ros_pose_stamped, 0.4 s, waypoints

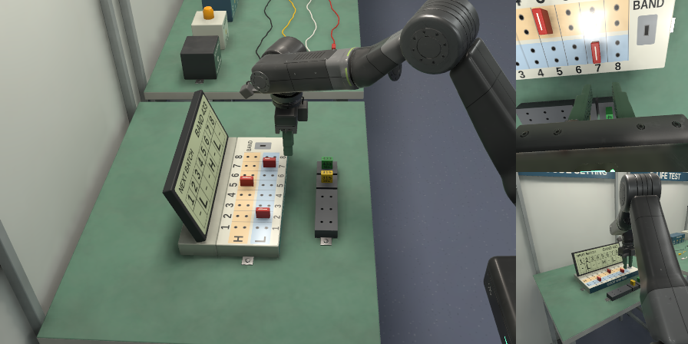R 577 -367 94, 0 0 -100, -5 -100 0, 28. Base. Camera 544 747 947, 7 -77 -64, -100 -4 -7
pose: {position: {x: 0.5773, y: -0.3669, z: 0.0943}, orientation: {x: 1.000, y: -0.026, z: 0.000, w: 0.001}}
gripper: {position: 0.0277}
base: {forward: 0.0000, left: 0.0000, turn_left: 0.000}

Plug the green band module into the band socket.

pose: {position: {x: 0.4960, y: -0.3707, z: 0.0823}, orientation: {x: 1.000, y: -0.025, z: -0.001, w: 0.000}}
